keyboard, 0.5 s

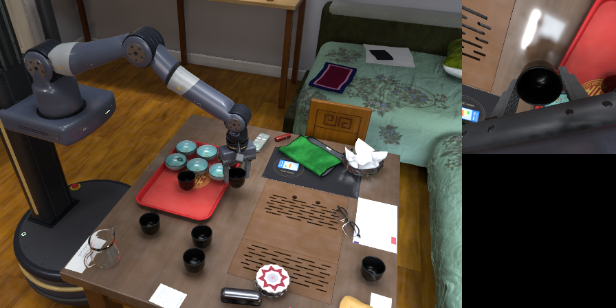R 23 844 999, 0 100 -1, -93 -1 -35, 61. Base. Camera 930, 0 60 80, 100 -1 0

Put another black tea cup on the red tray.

> a83 r6 w7 x7
